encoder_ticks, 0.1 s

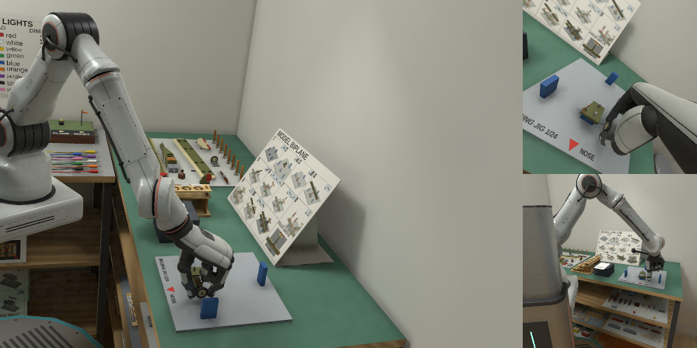R joints 88 30 105 44 44 -113, 199 -577 37, -1 0 -100, 87 -49 -1, 12, tips 22 44 176, 22 90 178, 9 64 89, -15 61 80, -31 60 72. Torso joints 485. Base. Camera -599 -1291 793, 74 56 -38, 64 -75 16
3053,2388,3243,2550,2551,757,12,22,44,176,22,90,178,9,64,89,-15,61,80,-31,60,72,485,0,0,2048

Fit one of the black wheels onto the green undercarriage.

3046,2382,3260,2573,2527,744,0,24,59,172,24,76,175,9,64,89,-14,61,79,-31,60,72,485,0,0,2048
